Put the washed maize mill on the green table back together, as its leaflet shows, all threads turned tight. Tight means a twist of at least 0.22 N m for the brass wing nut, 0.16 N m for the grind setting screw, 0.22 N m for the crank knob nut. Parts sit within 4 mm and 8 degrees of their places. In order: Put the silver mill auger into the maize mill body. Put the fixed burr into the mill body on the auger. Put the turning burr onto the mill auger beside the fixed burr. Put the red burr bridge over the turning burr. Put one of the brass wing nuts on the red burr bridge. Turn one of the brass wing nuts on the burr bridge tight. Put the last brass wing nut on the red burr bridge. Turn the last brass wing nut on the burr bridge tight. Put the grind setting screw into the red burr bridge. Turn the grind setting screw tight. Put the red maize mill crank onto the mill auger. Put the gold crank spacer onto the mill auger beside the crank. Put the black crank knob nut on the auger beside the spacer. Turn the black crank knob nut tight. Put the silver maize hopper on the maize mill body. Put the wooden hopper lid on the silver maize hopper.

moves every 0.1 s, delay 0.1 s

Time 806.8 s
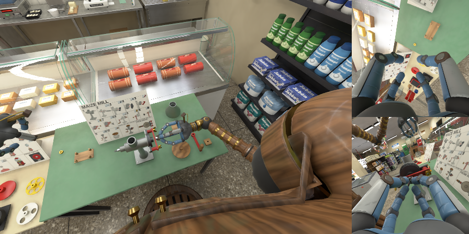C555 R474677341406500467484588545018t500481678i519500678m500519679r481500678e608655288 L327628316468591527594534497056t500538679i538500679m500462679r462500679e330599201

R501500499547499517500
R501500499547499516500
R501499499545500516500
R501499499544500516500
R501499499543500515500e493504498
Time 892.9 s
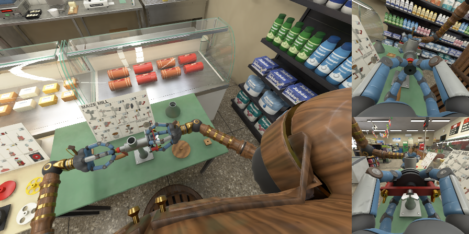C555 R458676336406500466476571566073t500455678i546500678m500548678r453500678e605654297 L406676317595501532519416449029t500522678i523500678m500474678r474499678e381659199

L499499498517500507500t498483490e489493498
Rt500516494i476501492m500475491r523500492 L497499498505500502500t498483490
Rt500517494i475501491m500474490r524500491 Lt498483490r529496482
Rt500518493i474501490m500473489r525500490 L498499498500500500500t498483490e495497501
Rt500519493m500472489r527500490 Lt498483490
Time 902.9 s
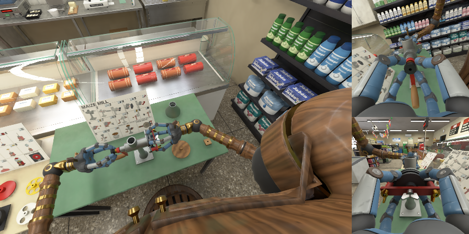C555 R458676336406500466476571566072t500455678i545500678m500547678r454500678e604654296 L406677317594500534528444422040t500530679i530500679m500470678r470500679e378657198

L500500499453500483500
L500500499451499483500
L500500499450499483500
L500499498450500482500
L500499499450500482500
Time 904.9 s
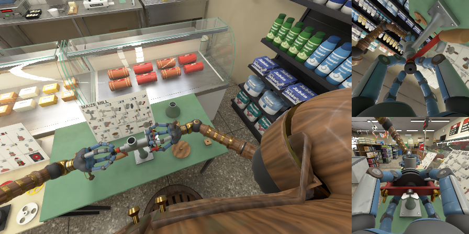C555 R458676336406500466476571566072t500455678i545500678m500547678r454500678e605654296 L406677317594500534500600500041t500530679i530500679m500470679r470500679e327599224

L500500499452500483500e497482530
L500499499455500484500e499491517
L501499499456500484500e500499506
L501499499456500484500e500501501
Rt499520492i476500491r529500488 L500499499456500484500e501503501
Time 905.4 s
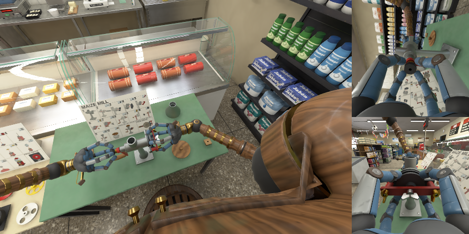C555 R458676335406500466476571566072t500455678i545500678m500547678r454500678e605654296 L406677316594500534528557422041t500530679i530500679m500470679r470500679e325590236

L500499499456500484500e501503501
L501500499456500485500t500497500i498500500m500503500r502500500e500501501
L501500499457500485500t500495500i495500500m500505500r504500500e500501501
L501499500457500484500t500495500m500505500r505500500e501502501
L501499500470500489500t500495500i495500500m500505500r505500500e501502501
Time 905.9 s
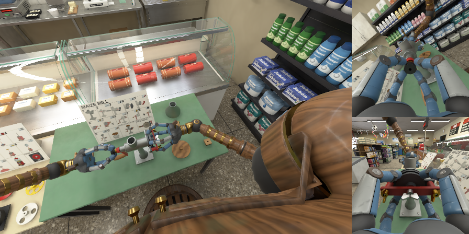C555 R458676335406500466476571566072t500455678i545500678m500547678r454500678e605654296 L406677316594500534532470410034t500526679i527500679m500473679r473500679e324590236

L500500499488500496500t500495500i495500500m500505500r505500500
Lt500498499i498500499m500502499r502501499
L501499499t500493495i489500494m499511494r510501494
Lt500487492i481500489m499519489r517501490
Lt500484491i478500487m499522487r521501488
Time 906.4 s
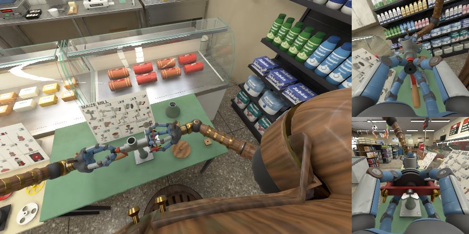C555 R458677335406500466476571566072t500455678i546500678m500547678r454500678e605654296 L406677316594500534530451418029t500524679i524500679m501476679r476499678e325591236

L500499499501500500500t500485492i479500488m499521488
L500499499516500505500
L500500499537500513500i480500489m500521489
L500500498548500517500r520499489
L500499498551500518500
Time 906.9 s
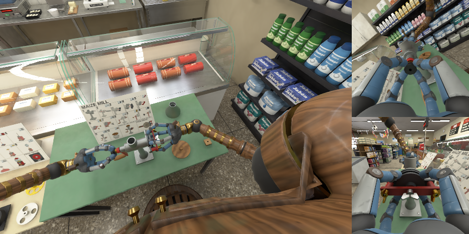C555 R458677335406500466476571566072t500455678i546500678m500547678r454500678e605654296 L406677317594500534533489406027t500524678i523499678m499476678r476500678e325594230

L500500499551500518500
L500500499551500518500e514531468
L500499499551500518500
L500499499551500518500
L500499499551500518500
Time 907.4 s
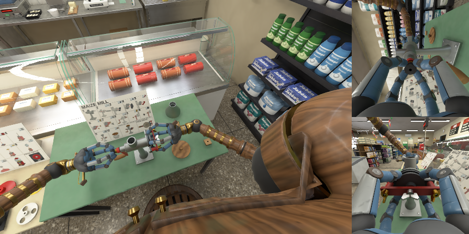C555 R458676335406500466476571566072t500455678i546500678m500547678r454500678e605654296 L406677317594500533520580444027t500523678i523499678m499476678r476500678e332610213

L500499499551500518500i480502489m502521488r520499489
L500499499551500518500e525534480
L500499499551500518500
L500499499551500518500
L500499499551500517500
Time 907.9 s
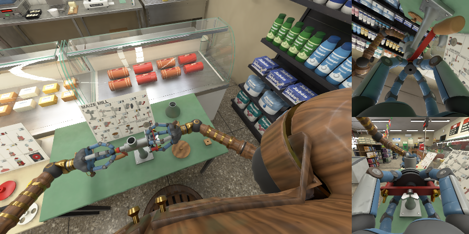C555 R458676336406500466476571566072t500455678i546500678m500547678r454500678e605654296 L406677317594501534486592538027t500524678i523500678m500476678r476500678e344627201

L500499499551500517500
L500499499551500518500e530529494
L500499499551500518500
L500499499551500518500
L501499499550500518500
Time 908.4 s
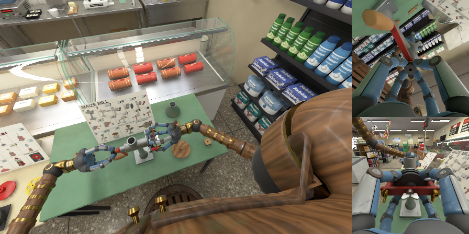C555 R458676336406500466476571566072t500455678i546500678m500547678r454500678e605654296 L406677317594500534466511594027t500523678i524500678m500476678r476500678e360643196

L501499499549500517500e529523503
L500499499548501517500
L501499499548500517500
L501499499548500517500
L501499499546501516500e513510506
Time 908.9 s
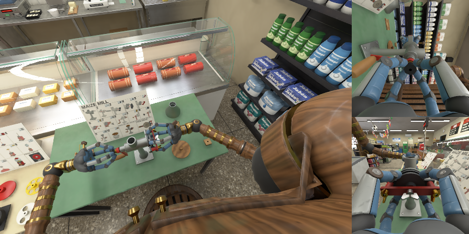C555 R458677336406500466476571566072t500455678i546500678m500547678r454500678e604654296 L406677317594500534478422559027t500523678i524500678m500476678r476500678e375655197

L501500499545501516500e503503504
L501500499544500516500e499500502
L501499499544500516500t500486493r520498490e499500501
L501499499544500516500e499500502
L501500499544500515500e499500502
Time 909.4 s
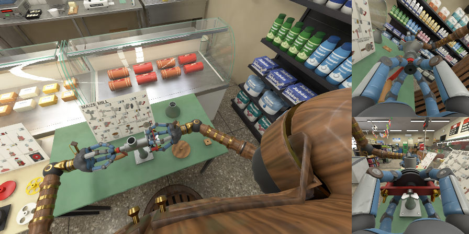C555 R458676336406500466476571566072t500455678i546500678m500547678r454500678e605654296 L406677317594500534508403478027t500523678i524500678m500476678r476500678e379657198

L501500499544500515500e498500502
L501499499545500516500e498500502
L501499500538500514500e499500502
L501499500520500507500
L501499499505500502500
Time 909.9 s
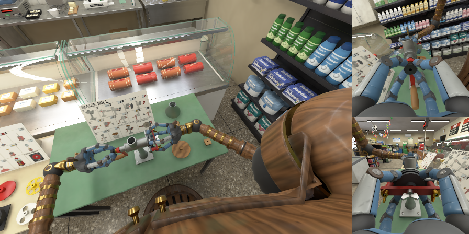C555 R458676336406500466476571566072t500455678i546500678m500547678r454500678e605654296 L406677317594500534529450418027t500524678i524500678m500476678r476500678e379657198

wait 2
Lt500491496i488501494m501513494r512499494
Lt500499499i498500499m500502499r502500499
Lt500501500i501500500m500499500r499500500
Rt499520492i477500492m498471489 Lt500501500i501500500m500499500r499500500
Rt499520492 Lt500502500i502500500m500499500r498500500
Rt499520492 Lt500502500i502500500m500498500r498500500
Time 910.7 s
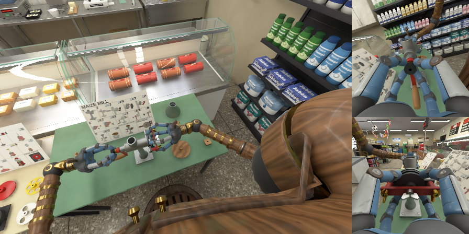C555 R458676336406500466476571566072t500455678i546500678m500547678r454500678e605654296 L406677317594500534530451418032t500525679i526500678m500474679r474499679e379657198

Rt499520492 Lt500503499i503500499m500497499r497500499
Rt499520492 L500500499t500502500i502500500r498500500
Rt499520492 Lt500502500i502500500m500498500r498500500
Rt499520492
Rt499520492 Li502500501m500499501
Rt499520492 Lt500501501r499501501
Rt499520492 L500499499492500497500
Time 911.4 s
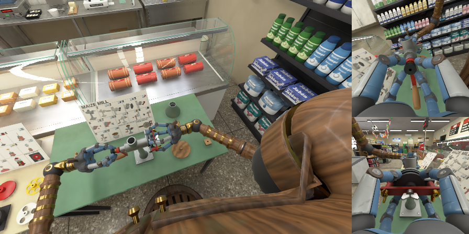C555 R458676336406500466476571566072t500455678i546500678m500547678r454500678e604654296 L406677317594500534530451418039t500529678i529500678m500471678r471499678e379658198

Rt499520492 L500499499473500490500t500501500
Rt499520492 L500500499458500485500
Rt499520492 L500500499453500483500
Rt499520492 L500499499451500483500
Rt499520492 L500499498450500483500
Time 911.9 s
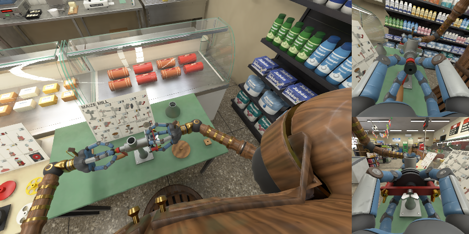C555 R458676336406500466476571566072t500455678i546500678m500547678r454500678e604654296 L406677317594500534515411457040t500530679i530500679m500470679r470500679e370651197

Rt499520492 L500500498450499482500
Rt499520492 L500500499450499482500
Rt499520492 L500499499449500482500
Rt499520492 L500499499449500482500
Rt499520492 L501499499450499482500
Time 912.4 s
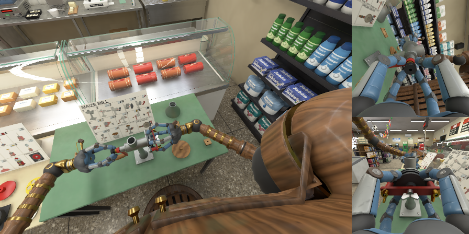C555 R458676336406500466476571566072t500455678i546500678m500547678r454500678e605654297 L406677317594500533482416551040t500530679i530500679m500470679r470500679e354638198

Rt499520492 L501499498450499482500
Rt499520492 L500499498449500482500
Rt499520491 L500500499449500482500
Rt499520491 L500500499450500482500
Rt499520492 L501499499450500482500
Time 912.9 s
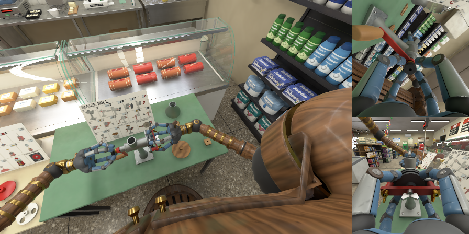C555 R458676336406500466476571566072t500455678i546500678m500547678r454500678e605654296 L406677317594500534466505594040t500530679i530500679m500470679r470500679e339621205

Rt499520492 L501499499449500483500
Rt499520492 L501499499449500483500
Rt499520492 L500499499450500482500
Rt499520492 L500500499450500482500
Rt499520492 L501500499450500482500
